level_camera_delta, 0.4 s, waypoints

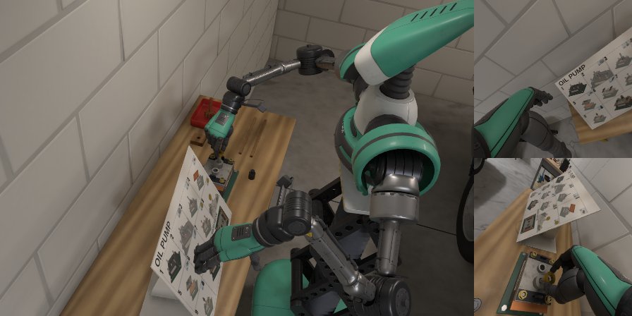R 50 996 1133, 0 100 -1, -51 -1 -86, 10, tips 15 30 124, 15 65 125, 7 45 63, -10 43 56, -22 41 51. L 68 790 554, 0 100 0, 100 0 -9, 96, tips 15 12 123, 21 -106 124, 4 -106 125, -13 -107 122, -28 -104 102. Base. Camera 1132, 7 67 74, 99 -11 0

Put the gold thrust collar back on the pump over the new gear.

R500513500500500501490t501511497i502490497m500500500r500500500l501499501 L500500500 B500500500
